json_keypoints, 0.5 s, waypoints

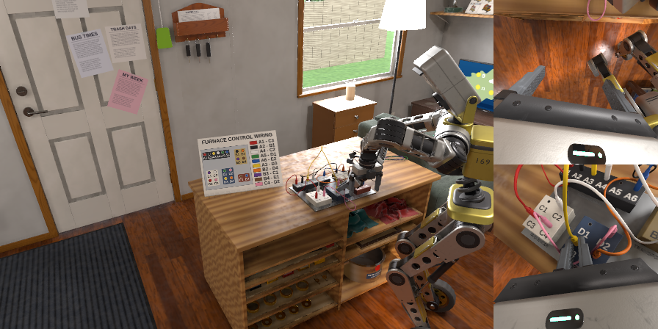R 478 36 57, 71 10 -70, 13 -99 0, 11. L 330 190 170, 0 0 -100, -72 -70 -1, 110. Base. Camera 78 1572 990, 46 -77 -45, -87 -49 -5
{"right": {"points": [392.3, 24.3, 140.7, 475.6, 51.2, 57.2, 479.7, 20.9, 57.1]}, "left": {"points": [329.5, 189.7, 289.8, 283.4, 144.7, 169.5, 376.4, 235.5, 170.1]}, "base": [0.0, 0.0, 0.000]}

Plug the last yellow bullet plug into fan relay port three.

{"right": {"points": [392.2, 24.2, 140.7, 476.3, 45.9, 57.2, 479.0, 26.1, 57.1]}, "left": {"points": [330.2, 189.9, 289.5, 284.0, 144.9, 169.2, 377.0, 235.7, 169.8]}, "base": [0.0, 0.1, 0.000]}
